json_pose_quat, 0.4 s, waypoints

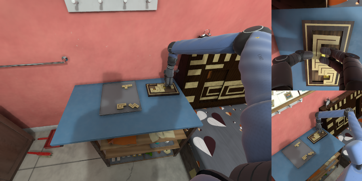R 884 -497 52, 0 1 -100, -98 18 0, 17, tips 0 -22 159, 15 18 161, -15 18 160. Base. Camera 139 -26 733, 72 -16 -68, -22 -98 0
{"arm": {"position": [0.884, -0.497, 0.052], "rotation": [0.003, -0.640, 0.768, 0.003], "gripper": 0.017, "thumb": [0.000, -0.022, 0.159], "index": [0.015, 0.018, 0.161], "middle": [-0.015, 0.018, 0.160]}, "base": [0.000, 0.000, 0.000]}

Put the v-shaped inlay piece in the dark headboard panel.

{"arm": {"position": [0.886, -0.508, 0.051], "rotation": [0.002, -0.656, 0.755, 0.002], "gripper": 0.003, "thumb": [0.000, -0.018, 0.156], "index": [0.015, 0.015, 0.159], "middle": [-0.015, 0.015, 0.159]}}
